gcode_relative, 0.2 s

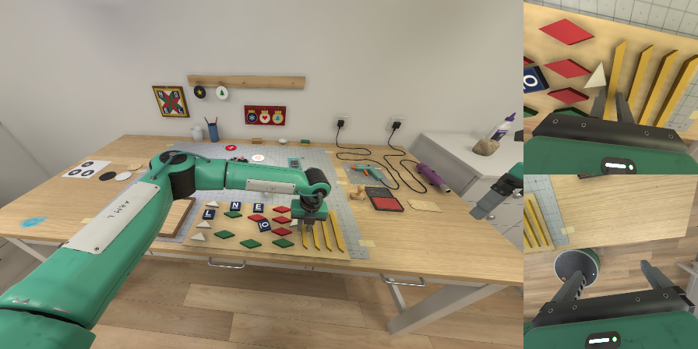R 408 -526 262, 0 0 -100, 0 -100 0, 110. L 526 -138 27, 1 1 -100, -6 -100 -1, 21. Base. Camera 141 0 563, 79 3 -61, 3 -100 0

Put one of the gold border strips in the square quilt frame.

T2 G91 G1 X0.0 Y0.3 Z-0.5 A0.1 B0.1 C0.0 S9.2
